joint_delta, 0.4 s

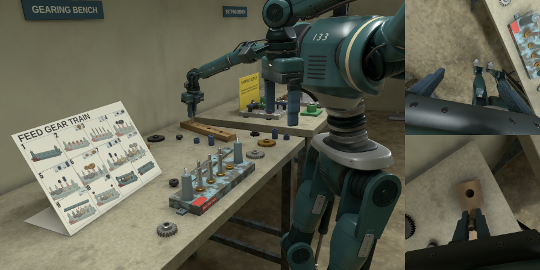R joints 76 80 -100 53 -85 59 -143, 377 -726 78, 10 -19 -98, -89 -46 1, 14. L joints -15 129 26 129 -56 72 -132, 324 261 307, 0 0 -100, 0 -100 0, 110. Torso joints 490. Base. Camera 618 923 492, -17 -94 -30, -98 19 -6

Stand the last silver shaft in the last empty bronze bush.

R549529528537453563512486 B500500500
